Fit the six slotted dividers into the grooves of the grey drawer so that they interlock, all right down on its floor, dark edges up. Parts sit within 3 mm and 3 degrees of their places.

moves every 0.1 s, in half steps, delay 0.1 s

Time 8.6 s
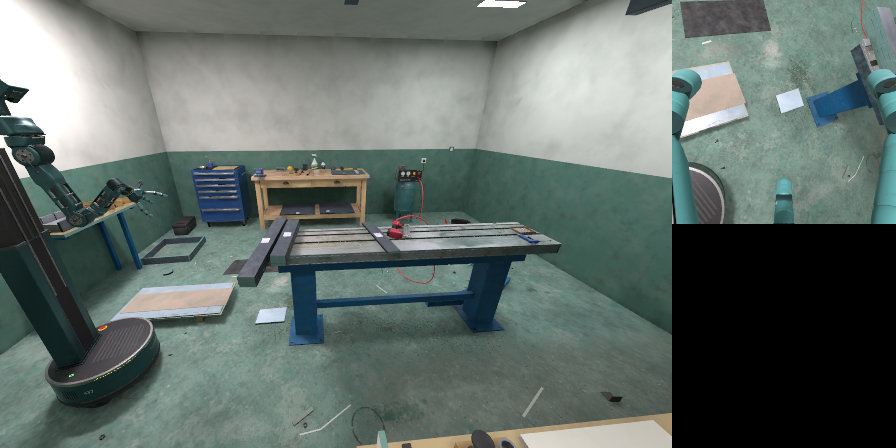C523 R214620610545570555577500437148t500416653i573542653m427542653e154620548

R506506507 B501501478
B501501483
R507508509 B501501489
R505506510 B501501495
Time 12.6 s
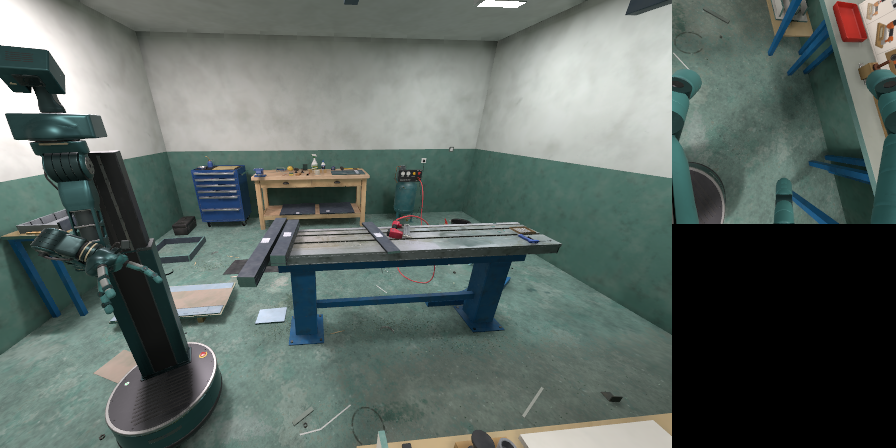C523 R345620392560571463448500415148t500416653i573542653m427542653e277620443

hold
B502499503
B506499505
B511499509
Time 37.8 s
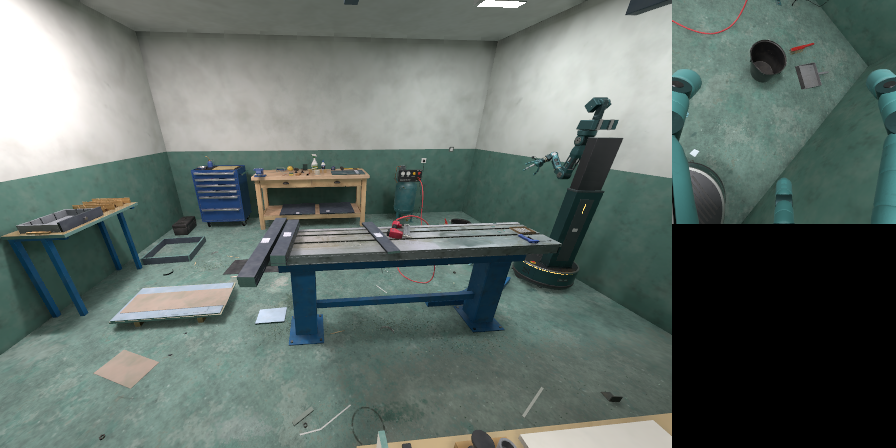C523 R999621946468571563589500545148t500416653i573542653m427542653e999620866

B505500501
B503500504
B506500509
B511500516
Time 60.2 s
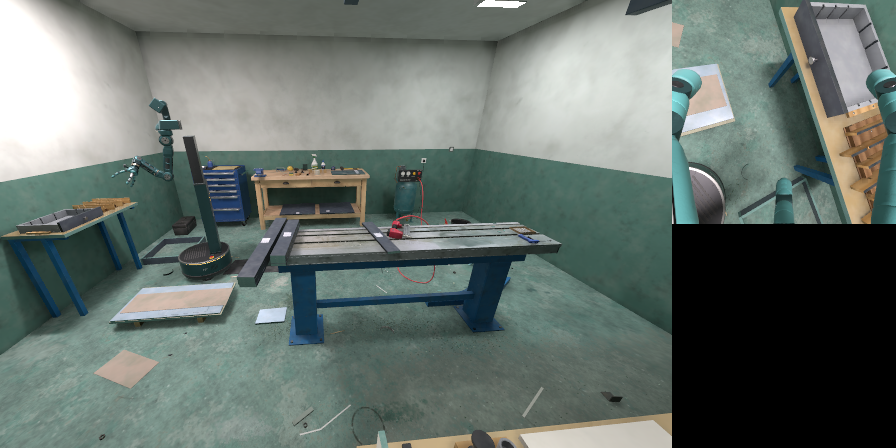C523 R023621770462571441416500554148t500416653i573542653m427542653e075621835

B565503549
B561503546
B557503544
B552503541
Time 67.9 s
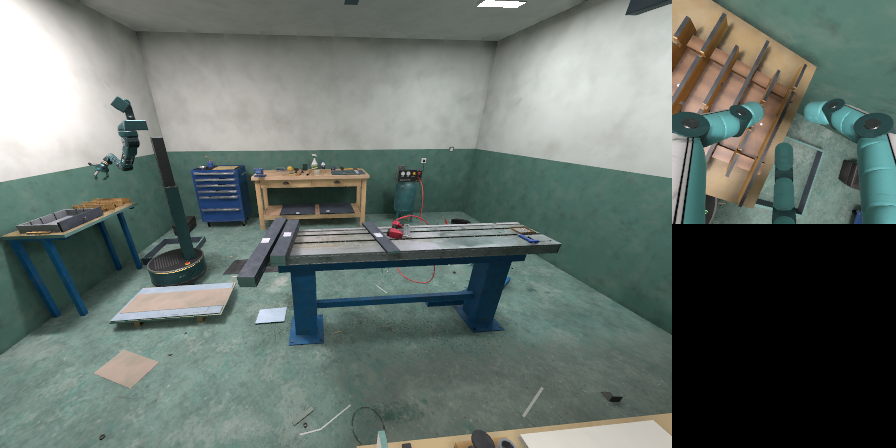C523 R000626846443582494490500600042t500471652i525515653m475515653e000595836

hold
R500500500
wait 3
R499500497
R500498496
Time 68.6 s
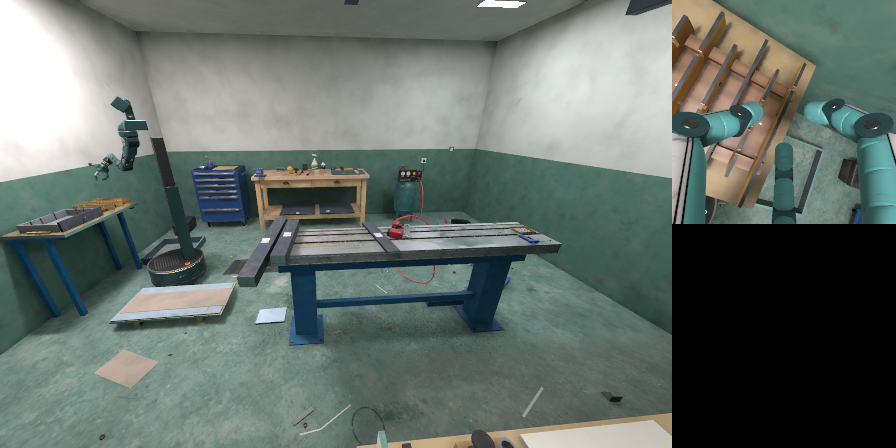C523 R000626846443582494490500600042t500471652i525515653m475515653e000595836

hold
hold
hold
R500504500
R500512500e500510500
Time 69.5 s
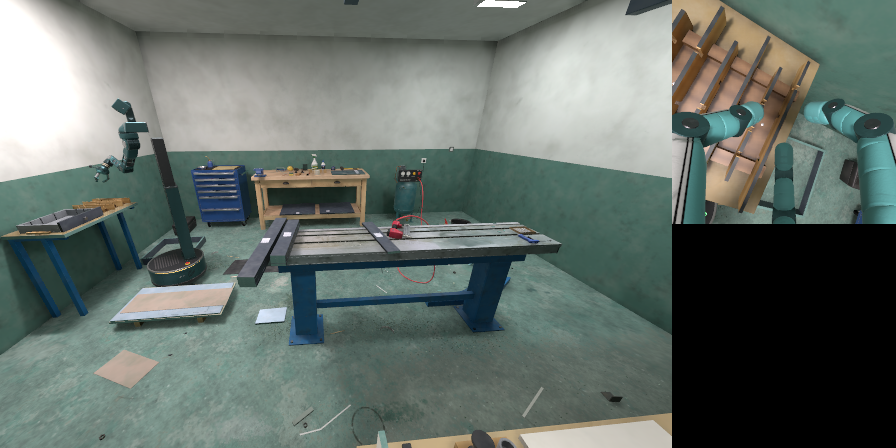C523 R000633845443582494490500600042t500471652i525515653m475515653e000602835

R500548500e500540500
R500538500e500538500
R500536500e500538500
R500540500e500538500
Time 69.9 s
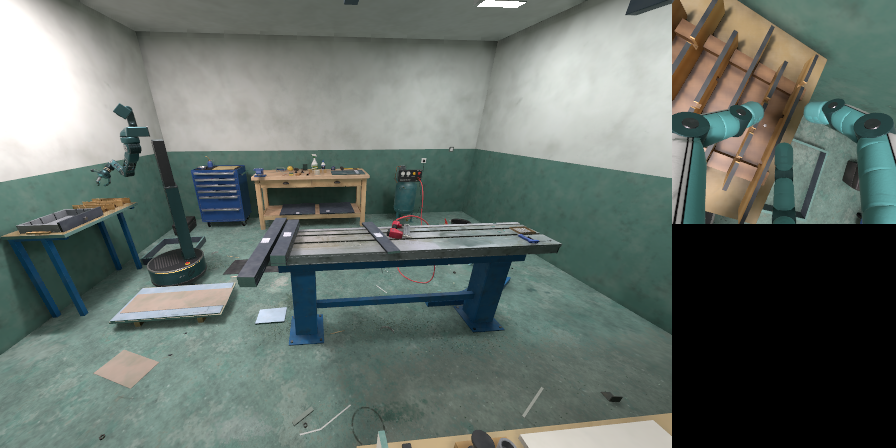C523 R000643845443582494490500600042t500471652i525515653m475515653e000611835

R500538500e500538500
R501536498e500538500
R501534498e498538499
R500538500e500538500
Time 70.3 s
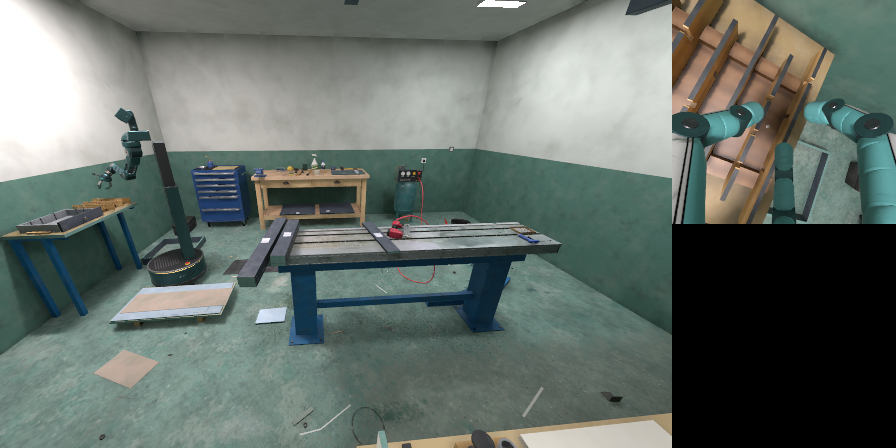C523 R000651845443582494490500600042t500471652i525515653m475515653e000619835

R500536500e499538502
R500538500e499538502
R500538500e500538500
R500538500e500538500
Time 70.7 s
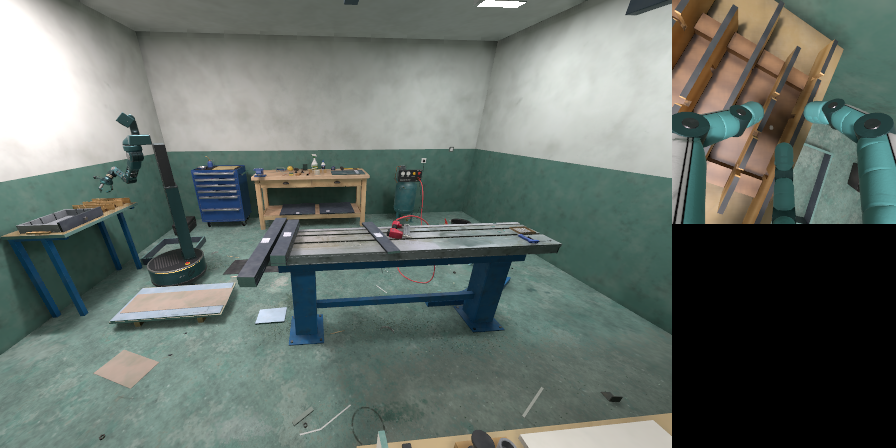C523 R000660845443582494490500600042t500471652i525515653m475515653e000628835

R500536500e500538500
R500538500e500538500
R500536500e500538500
R500536500e500538500
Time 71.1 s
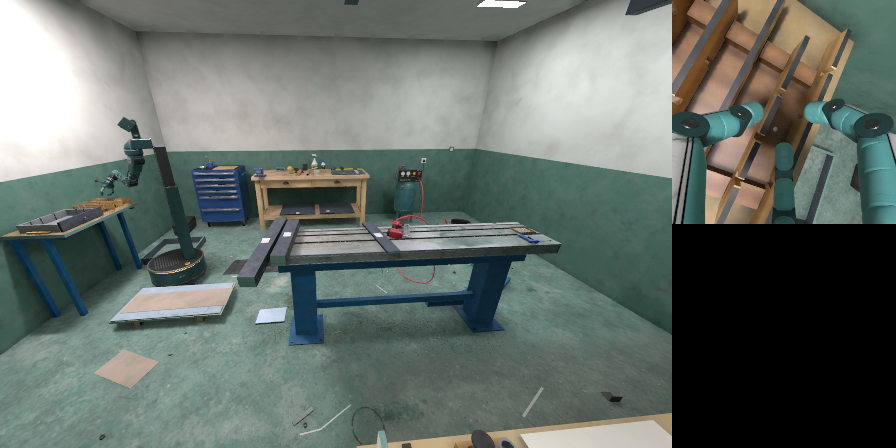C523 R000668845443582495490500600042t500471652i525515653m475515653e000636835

R500532500e497538501
R500524500e497534501
R500512500e497520501
hold
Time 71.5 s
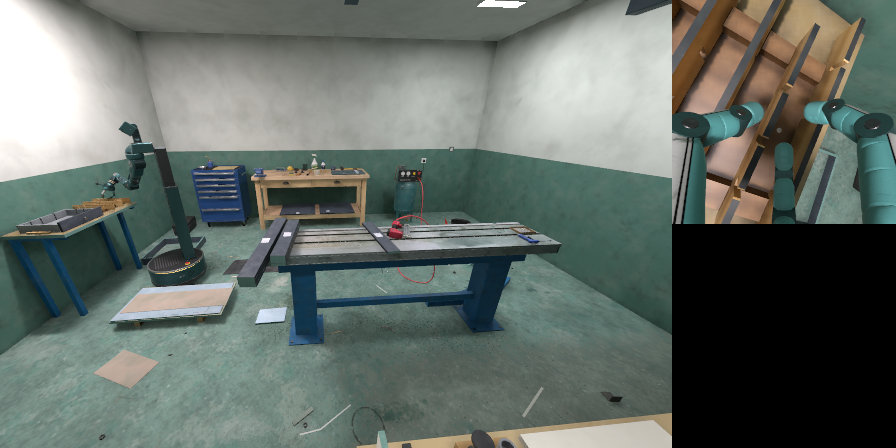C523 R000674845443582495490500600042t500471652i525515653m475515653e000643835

hold
hold
hold
R501504498
R503516499t500504500i496497500m504497500
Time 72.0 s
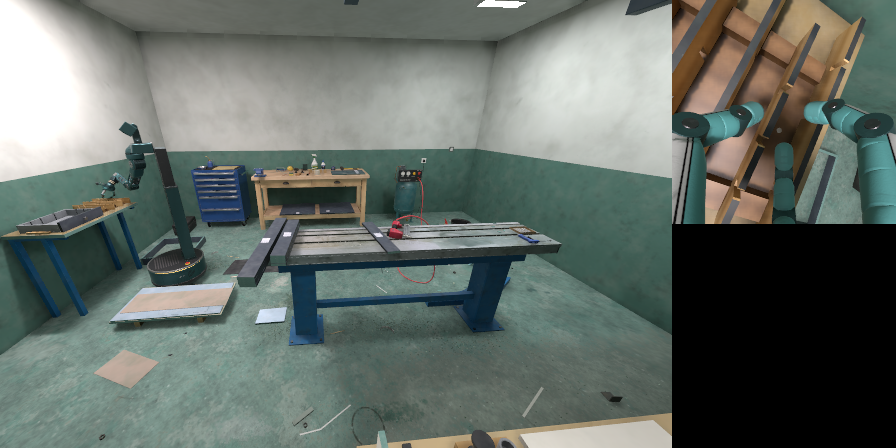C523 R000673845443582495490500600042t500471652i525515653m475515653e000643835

R502528501
R500538500t500504500i495497500m505497500
R501542498t500504500i495497500m505497500
R501538498t500504500i495497500m505497500
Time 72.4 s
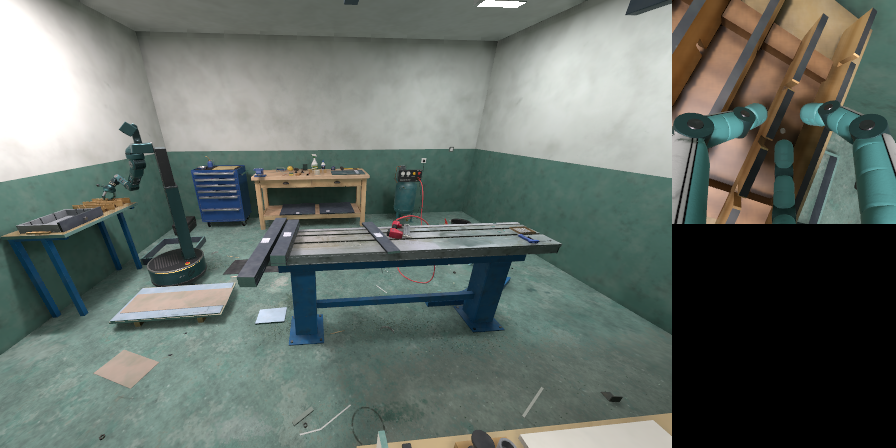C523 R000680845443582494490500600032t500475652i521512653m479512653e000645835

R501528498t500504500i495497500m505497500
R501514498t500504500i495497500m505497500
Rt500504500i495497500m505497500
Rt500504501i495497500m505497500
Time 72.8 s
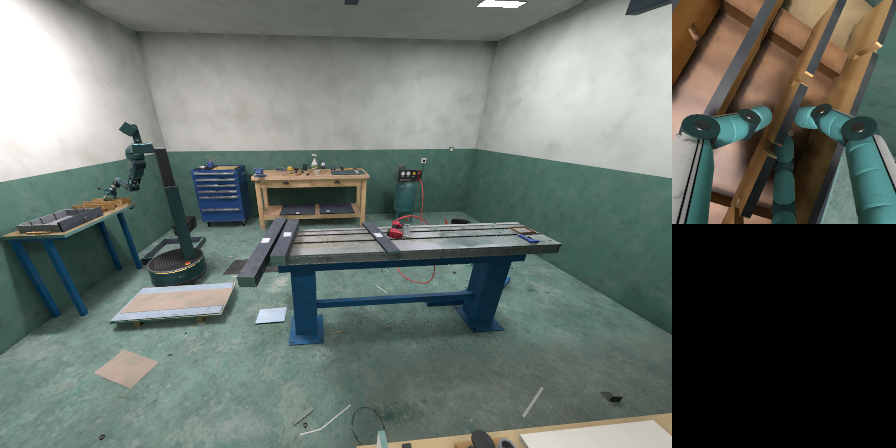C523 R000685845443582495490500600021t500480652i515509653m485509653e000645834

Rt500504501i495497500m505497500
Rt500505500i495497500m505497500
Rt500506500i495497500m505497500
Rt500501499i495497499m506497499
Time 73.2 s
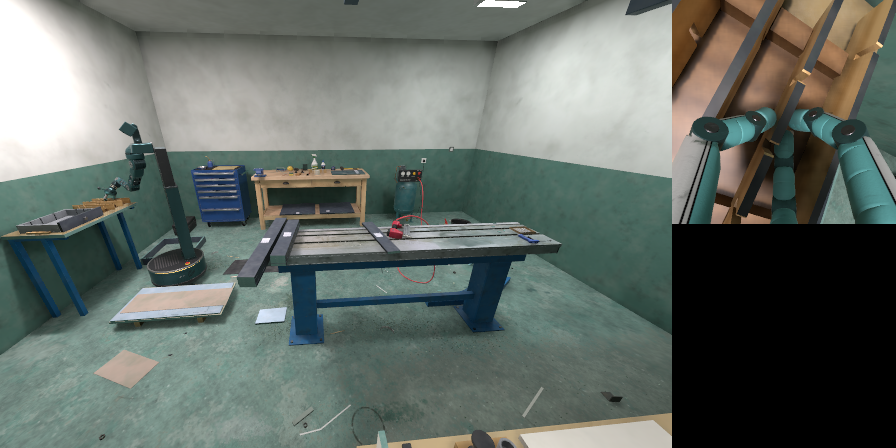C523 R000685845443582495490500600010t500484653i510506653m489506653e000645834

Ri499500499m507496499
Rt500513493i486492491m514492491
Rt500525487i476486482m524486481
Rt500532480i468481470m532481468
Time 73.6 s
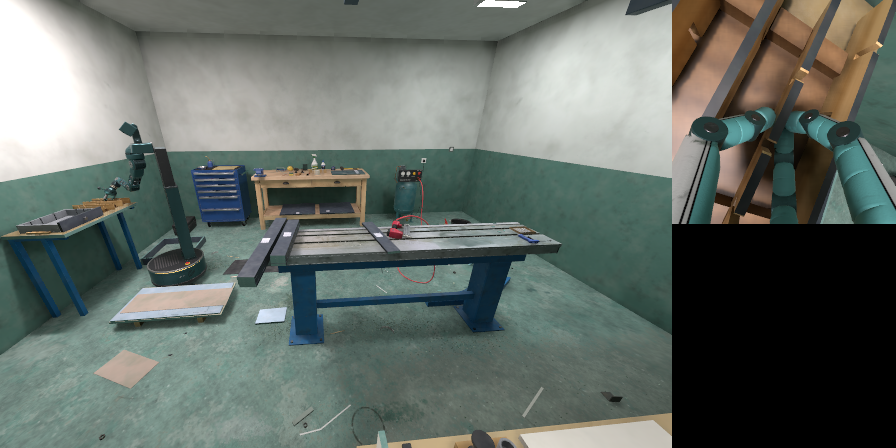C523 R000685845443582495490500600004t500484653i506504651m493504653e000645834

Rt500531481i470482472m531482470
hold
hold
R501494498
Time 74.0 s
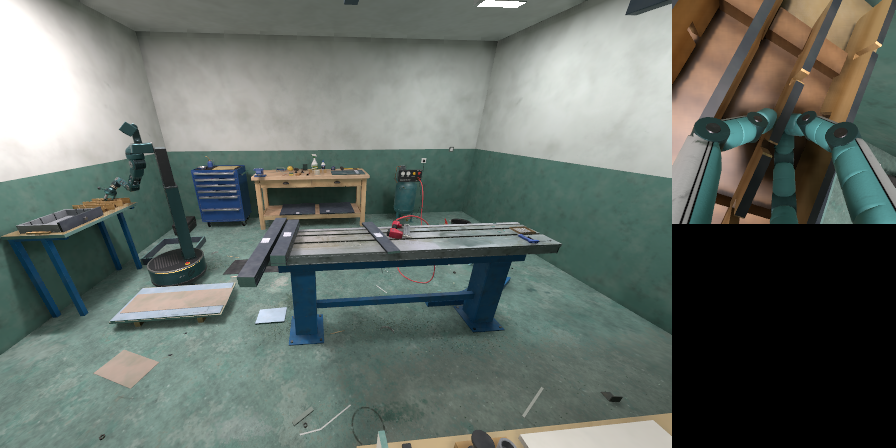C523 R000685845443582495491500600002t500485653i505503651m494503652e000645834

R501488498
R501476498
R500464500
R500454500
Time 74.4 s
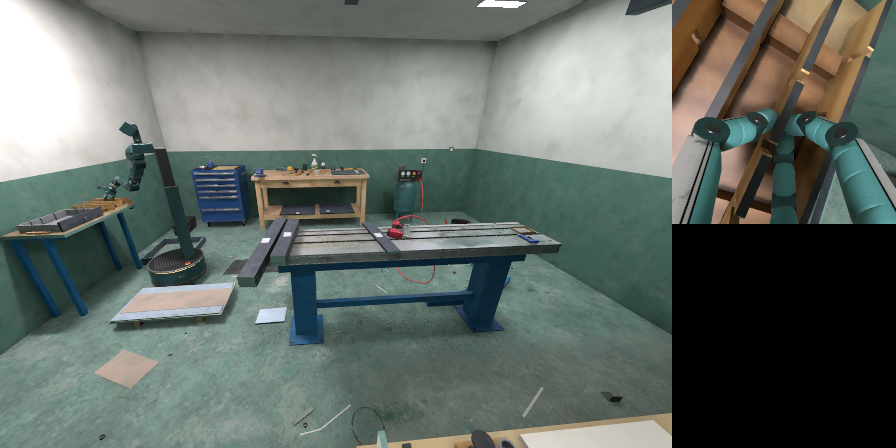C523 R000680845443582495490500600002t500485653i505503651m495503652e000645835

R500448500
R500448500
R500454500
R500468500
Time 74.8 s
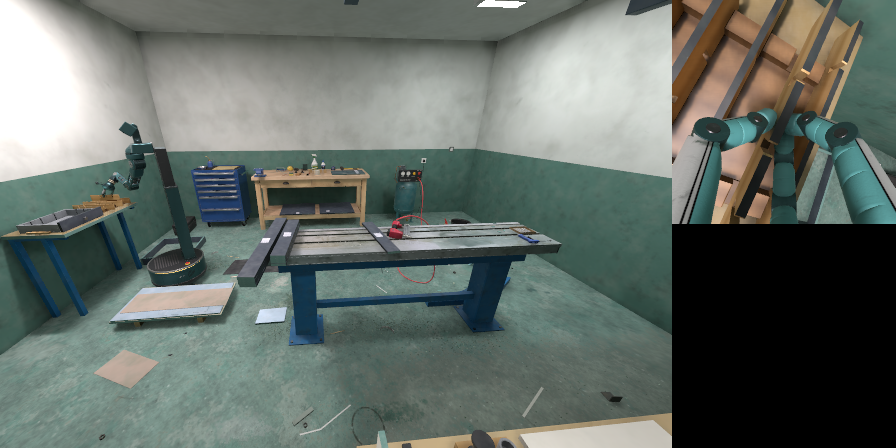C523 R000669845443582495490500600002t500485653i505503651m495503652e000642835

R500482500
R500492500
hold
hold
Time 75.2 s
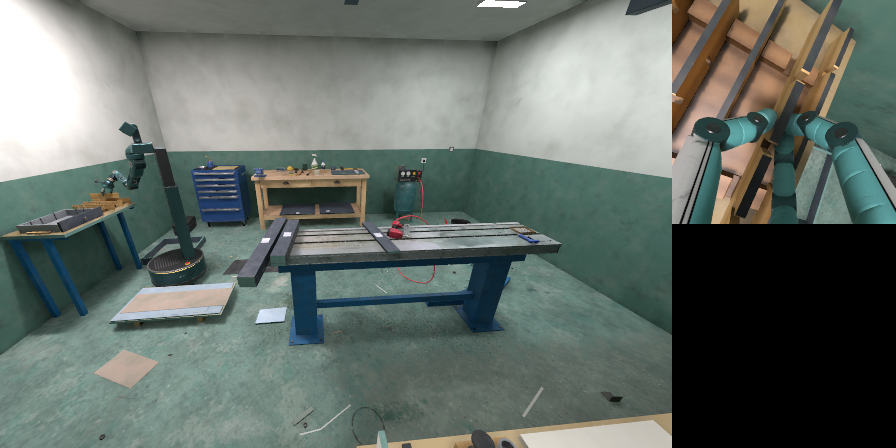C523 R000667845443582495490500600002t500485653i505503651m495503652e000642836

R502490484
R503482463
R504486438
R508496417498500499500
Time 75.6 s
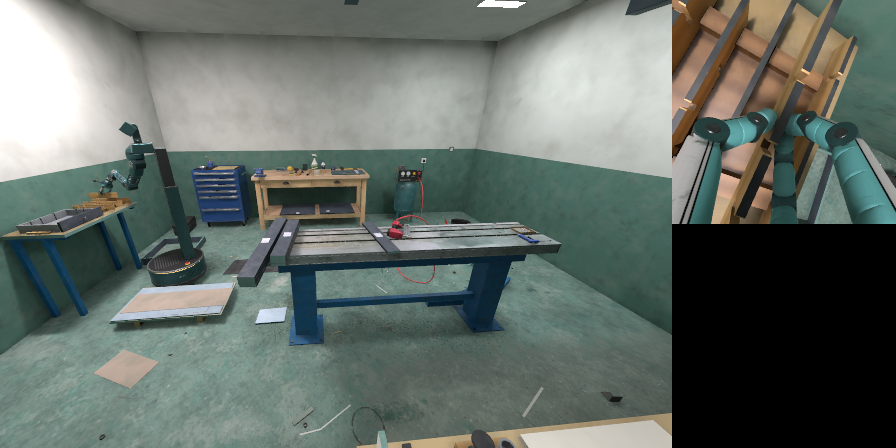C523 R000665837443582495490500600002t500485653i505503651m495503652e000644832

R509500403
R509500397
R510500393498500499500
R512500394t500523485m530483472
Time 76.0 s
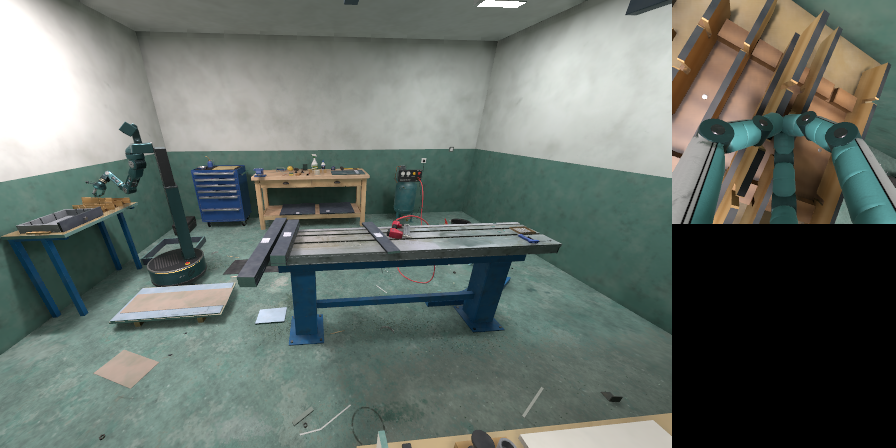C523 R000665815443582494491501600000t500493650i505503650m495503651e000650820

R512498395
R511496397497500501500t500496503i501501502m500500501
R507498436t500499503i499499502m501499501
R503500480m502499501
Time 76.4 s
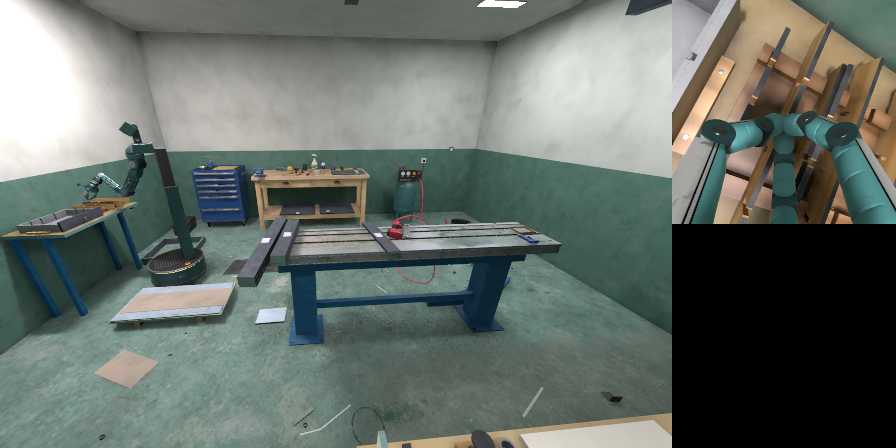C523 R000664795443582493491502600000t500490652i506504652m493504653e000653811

Rt500504500
R499500502t500502500i501501500m500500499
R498502512501500498500t500495499i506503499m495503498
R498504527501500496500t500489499i511506499m490506498
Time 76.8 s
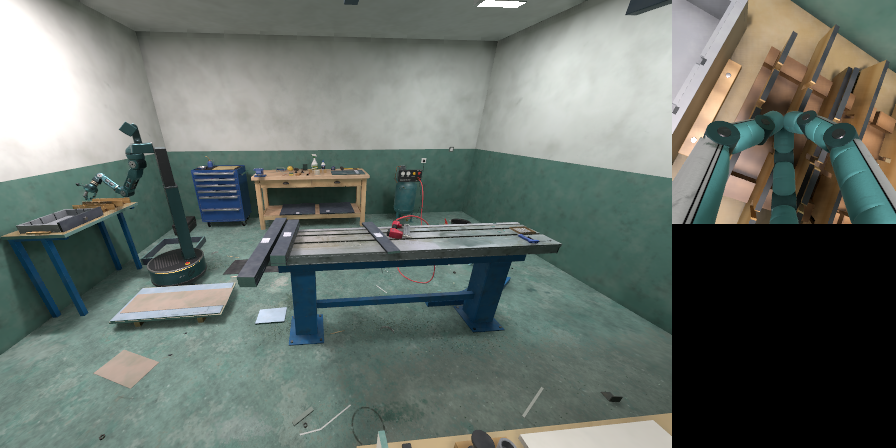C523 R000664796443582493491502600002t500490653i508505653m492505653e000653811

R496508544504500491500t500484499i514508499m486508499
R494512555507500481500t500484500i515509500m485509500
R493512559509502476500
R492510557511502472500
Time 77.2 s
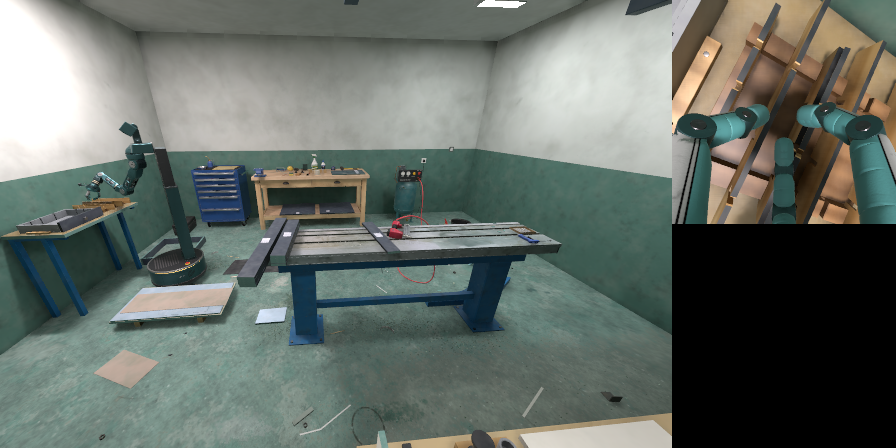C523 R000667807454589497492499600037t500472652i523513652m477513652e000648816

R493508547510500474500
R496508539508500478500
R497512531507500481500
R498514523505500487500
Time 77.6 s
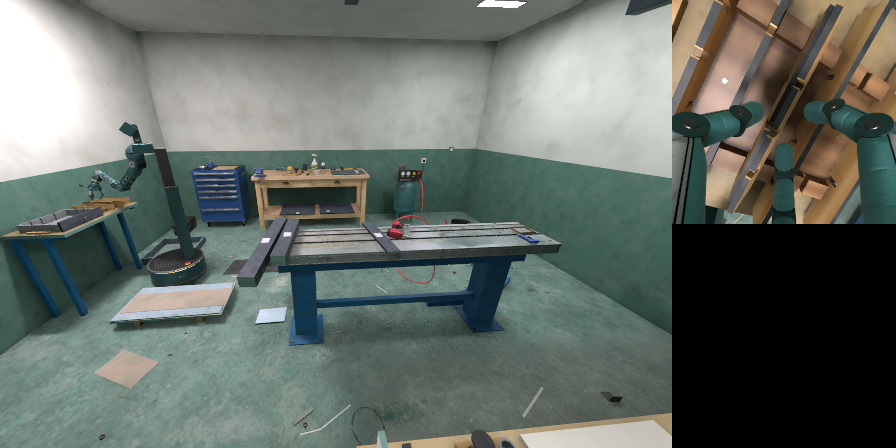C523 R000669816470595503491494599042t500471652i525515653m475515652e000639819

R500514513503500493500
R500510504
R500504500
R500502500
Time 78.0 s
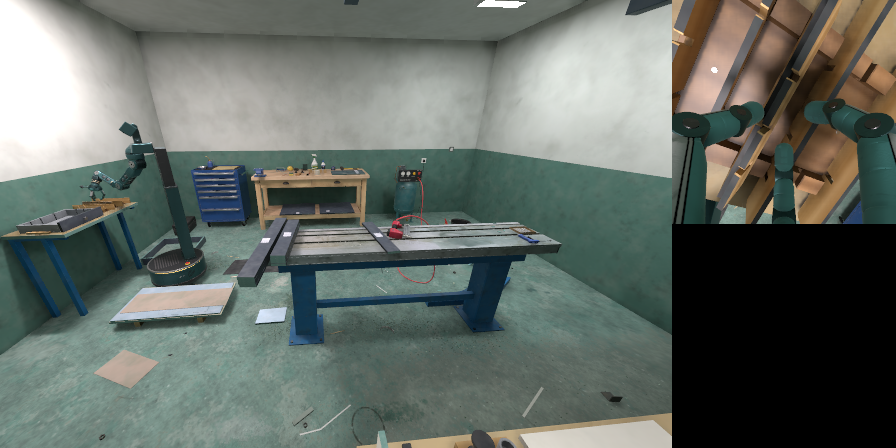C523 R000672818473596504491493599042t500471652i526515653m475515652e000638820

hold
hold
R499510497t500501500i499499500
R500520496t500507500i494497500m505497500
R500524496t500508500i493496500m507496500
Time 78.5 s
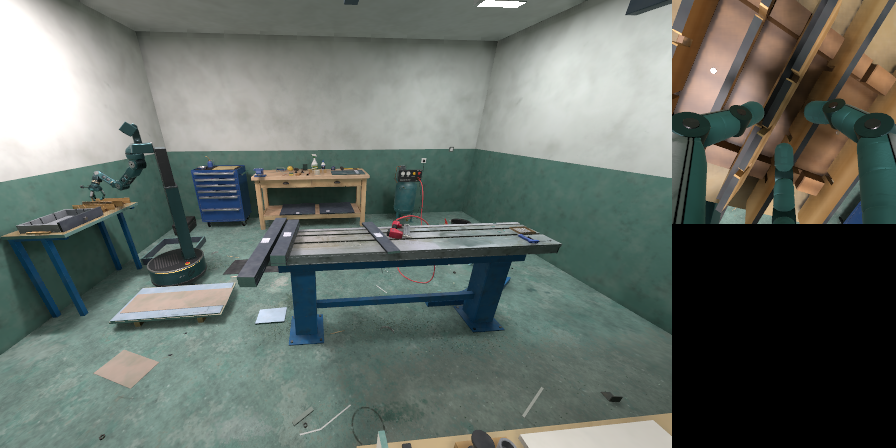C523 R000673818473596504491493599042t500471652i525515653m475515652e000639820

R501524498t500507498i490495497m509495497
R501518503t500501500i498499500m501500500
R500508506t500503500i497498500m503498500
R498500512m501499502
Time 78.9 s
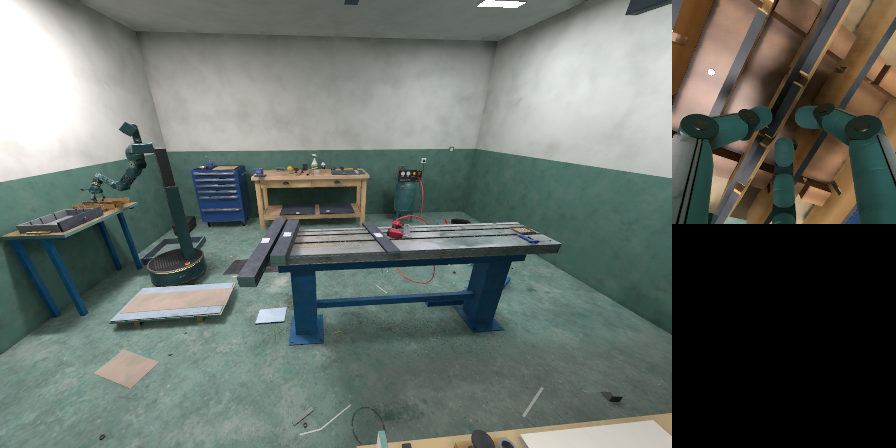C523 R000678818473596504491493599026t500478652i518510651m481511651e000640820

R498498516
R499500521t500506498i492496497m507496497
R498502523t500515493i481489489m518490489
R499502521t500500501i501500500m500500501
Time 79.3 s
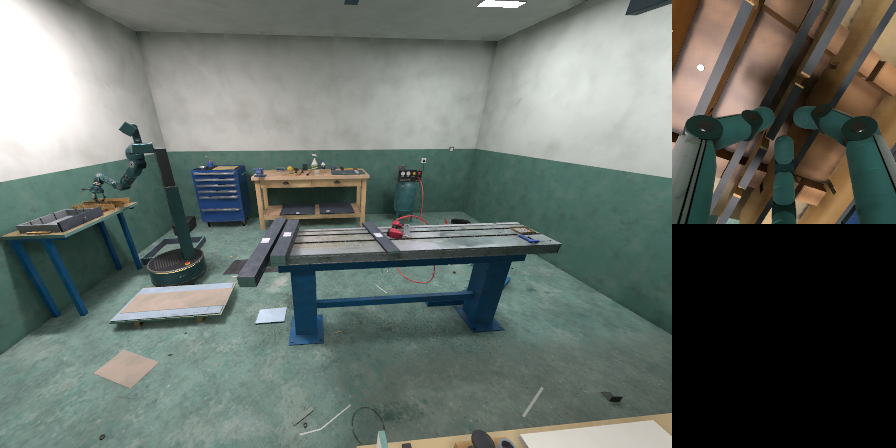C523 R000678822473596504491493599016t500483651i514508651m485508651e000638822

R498502516t500496502i506503503m495503503
R500506511t500495502i511506505m491505505
R499508504t500497501i507504504m495503502
R500508500t500499500i502501501m499501500
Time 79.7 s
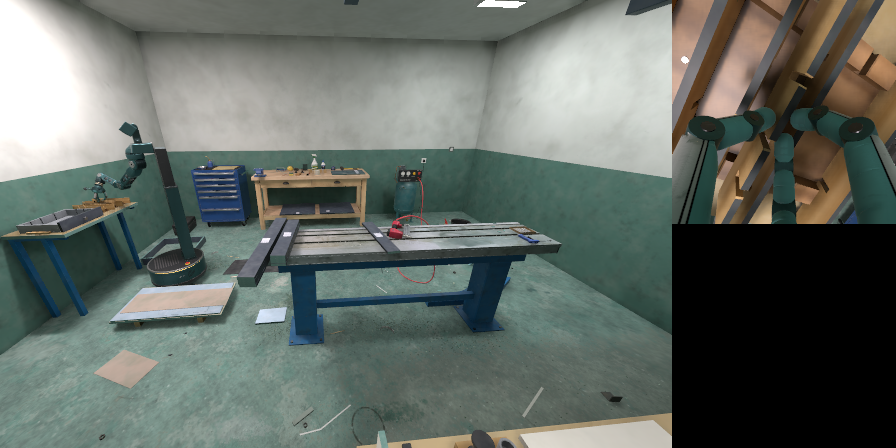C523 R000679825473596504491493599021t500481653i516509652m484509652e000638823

R500508500t500501500
Ri498499499
hold
hold
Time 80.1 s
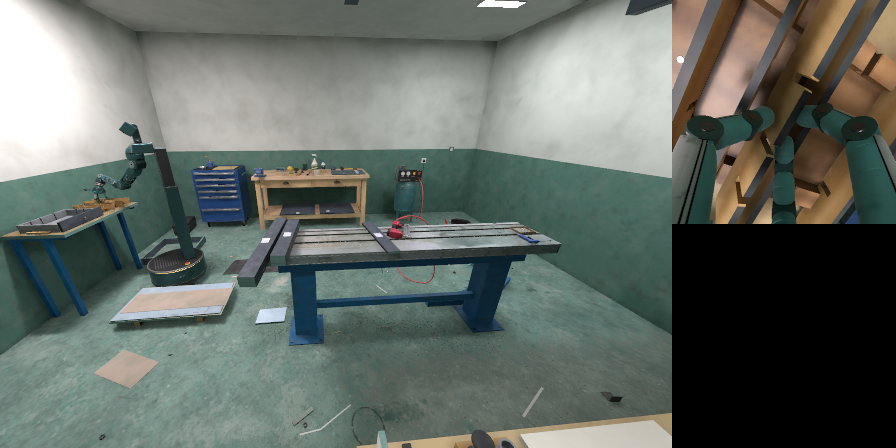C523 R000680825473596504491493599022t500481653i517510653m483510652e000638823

R500500500496502499500t500505500i495497500m504498500
R499500502492502499500
R499502504487500500500t500505500
R500502504488500498500t500500499i495497499m504498500
